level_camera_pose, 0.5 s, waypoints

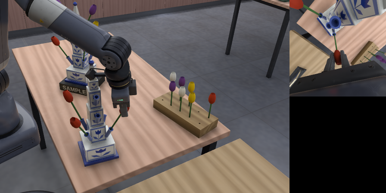R -46 538 725, 9 97 23, -7 -22 97, 20. Base. Camera 759, 2 56 83, 100 -3 0
R489634431509597523493478597020 B500500500

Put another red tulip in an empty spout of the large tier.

R487638432509597523493478597019
